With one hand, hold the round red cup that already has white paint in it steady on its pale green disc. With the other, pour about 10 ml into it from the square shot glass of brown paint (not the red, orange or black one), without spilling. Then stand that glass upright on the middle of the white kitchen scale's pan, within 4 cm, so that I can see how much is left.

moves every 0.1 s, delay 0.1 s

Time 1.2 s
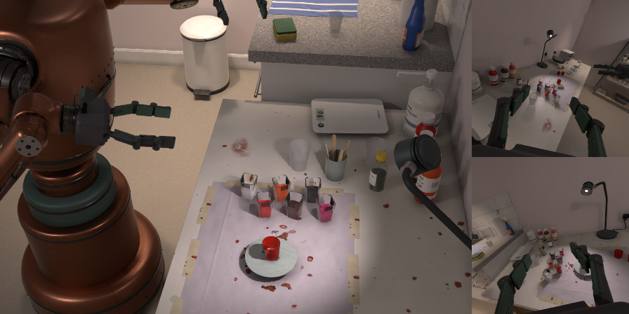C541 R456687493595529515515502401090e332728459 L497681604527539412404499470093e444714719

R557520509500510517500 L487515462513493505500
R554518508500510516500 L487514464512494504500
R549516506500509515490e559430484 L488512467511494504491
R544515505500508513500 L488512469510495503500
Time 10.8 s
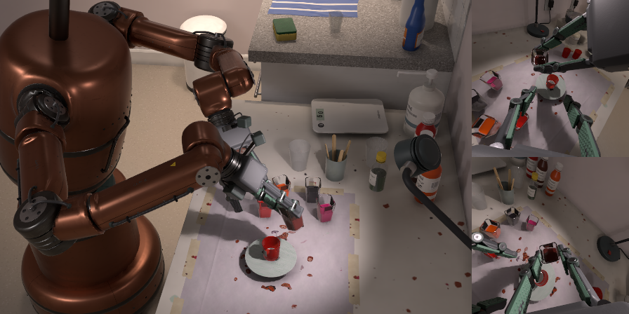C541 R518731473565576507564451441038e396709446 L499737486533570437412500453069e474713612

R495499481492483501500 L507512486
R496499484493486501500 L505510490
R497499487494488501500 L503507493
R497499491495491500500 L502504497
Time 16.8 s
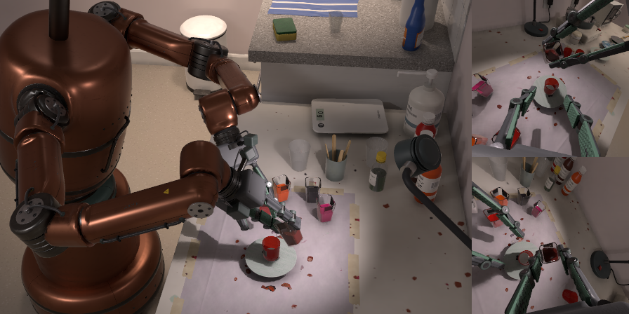C541 R516730462561578515578445470038e395710446 L502743480534570437412500453069e470715606

hold
hold
hold
hold
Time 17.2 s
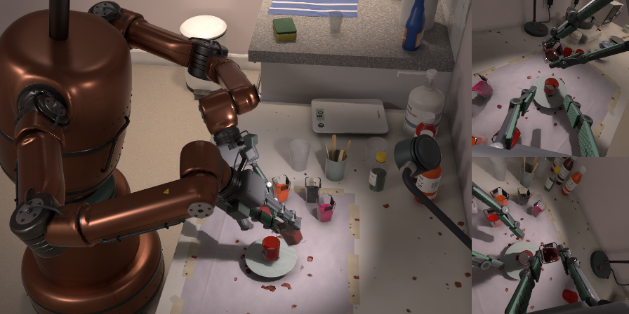C541 R516730462561578515578445470038e395710446 L502743480534570437412500453069e470715606

hold
hold
hold
hold
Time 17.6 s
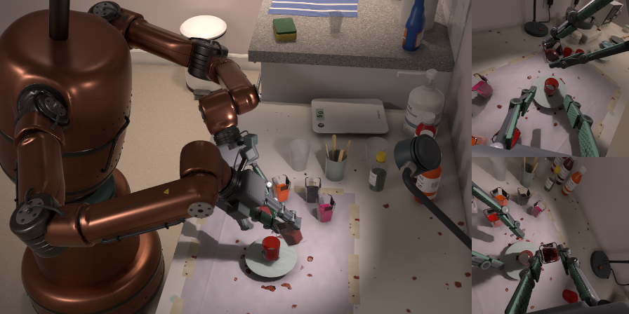C541 R516730462561578515578445470038e395710446 L502743480534570437412500453069e470715606

hold
hold
hold
hold
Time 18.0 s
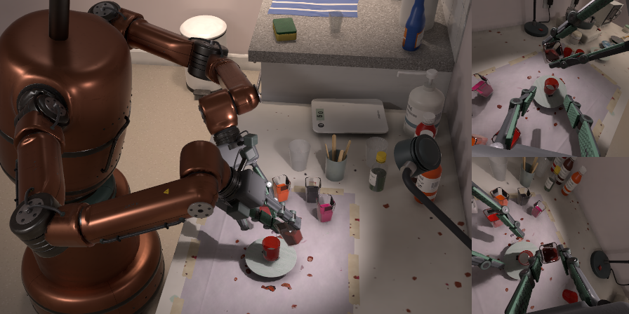C541 R516730462561578515578445470038e395710446 L502743480534570437412500453069e470715606

hold
hold
R499499501499498500500 L502503497
R499500501498496500500 L504507492500500500496
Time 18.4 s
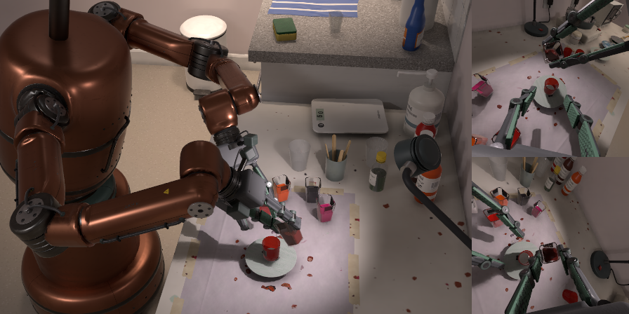C541 R516730462561578515578445470038e395710446 L502743480534570437412500453069e470715606

R499502501497493500500 L507514485
R498504501496490501500 L509518480500500500491
R498506501495487501500 L510520480
R497507502493485501500 L508518483499500499495
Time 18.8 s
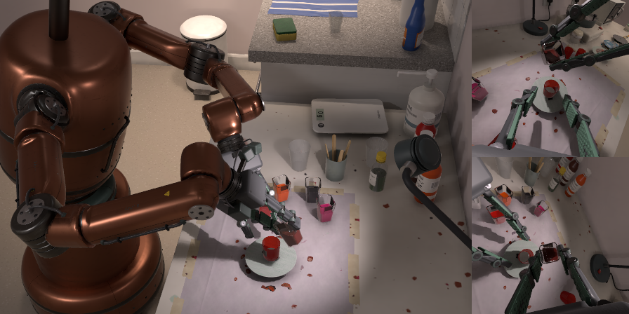C541 R516731462560578517580444478038e395710446 L505747475533570437412500453061e467715602

R497507502493485500500 L506514487
R497507503492484500500 L505510490
R497507502492484501500 L504508492
R497508501492483501500 L503506494500500500493
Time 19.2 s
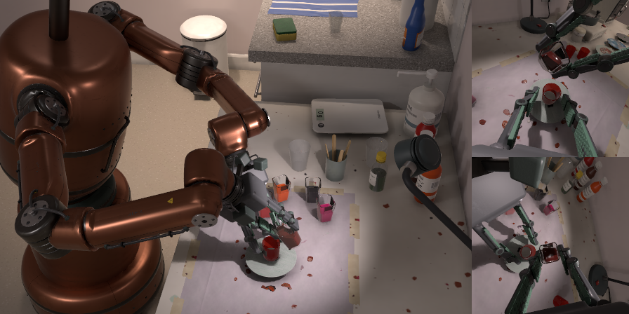C541 R515734463556580521582443498038e397712447 L507753470534570436412500453056e462716596

R497507501493484501500 L502504497
R497507502493485501500 L501501499500500500479
R498506502494487501500
R498505502494489500500
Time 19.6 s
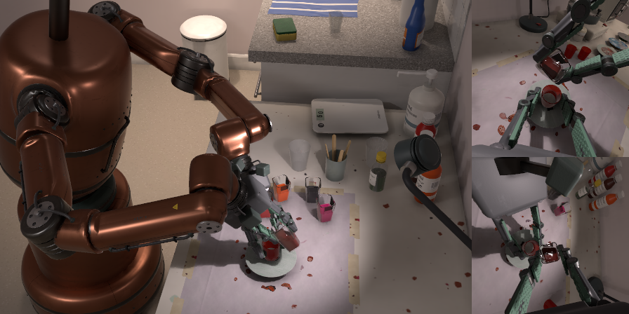C541 R514737463551583525581445519038e399713447 L508755468533570436411500453046e460716593

R498504501496491500500
R498503500496493500500
R498503501498495500500
R499504501498497500500 L500500501500500500490
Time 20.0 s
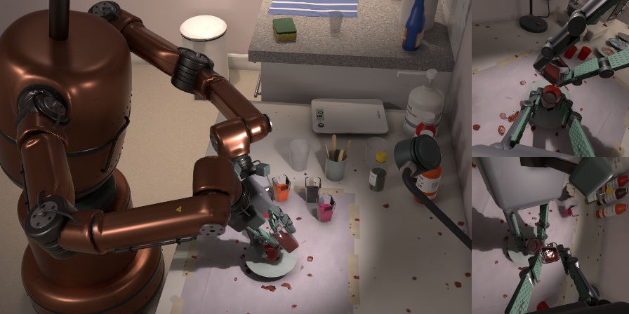C541 R513739463547584526578446532038e401714448 L508755468533570436412500453039e460716593

R499503501499498500500
R499501501 L499500500
hold
hold
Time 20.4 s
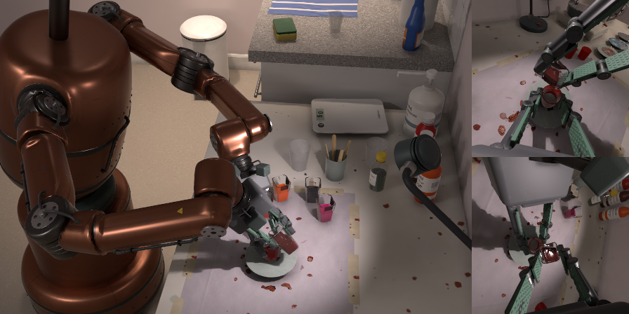C541 R513740463546585526577447536038e401714448 L508755468533570436412500453038e460716593

hold
hold
hold
hold
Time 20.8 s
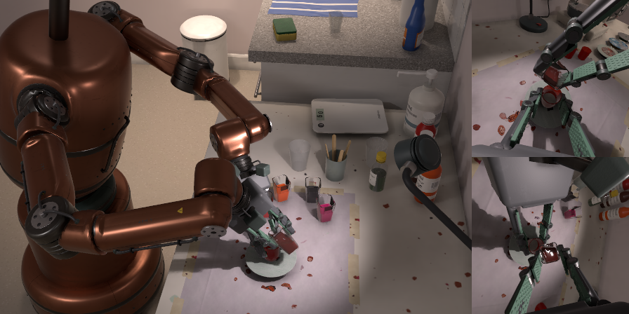C541 R513740463546585526577447536038e401714448 L508755468533570436412500453038e460716593

hold
hold
hold
hold
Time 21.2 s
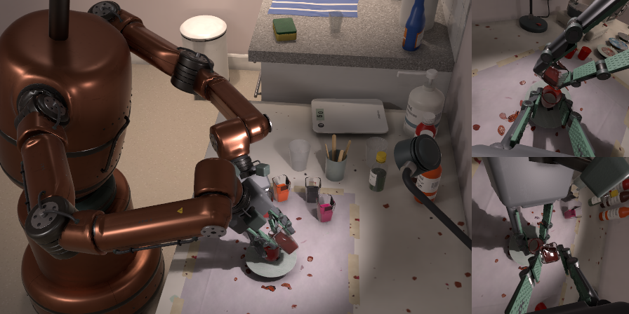C541 R513740463546585526577447536038e401714448 L508755468533570436412500453038e460716593

hold
hold
hold
hold
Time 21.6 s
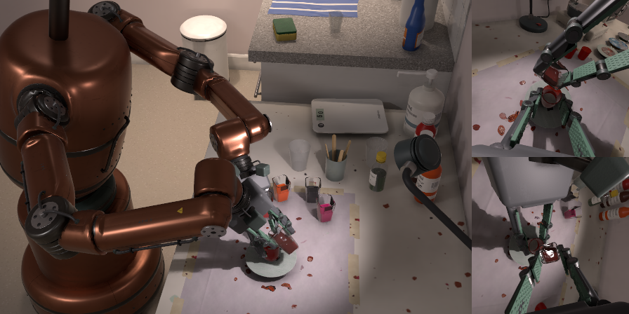C541 R513740463546585526577447536038e401714448 L508755468533570436412500453038e460716593

hold
hold
hold
hold
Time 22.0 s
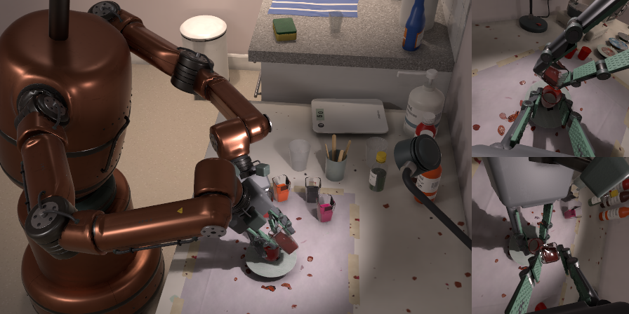C541 R513740463546585526577447536038e401714448 L508755468533570436412500453038e460716593

hold
hold
hold
hold
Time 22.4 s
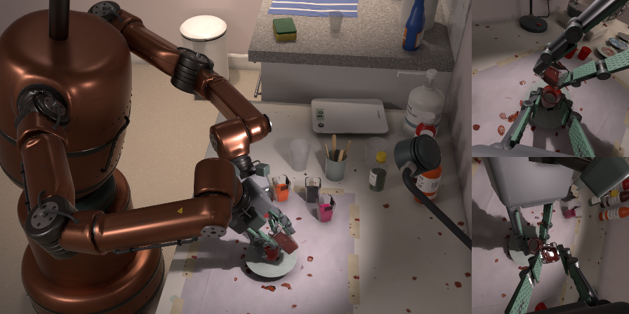C541 R513740463546585526577447536038e401714448 L508755468533570436412500453038e460716593

hold
hold
hold
hold
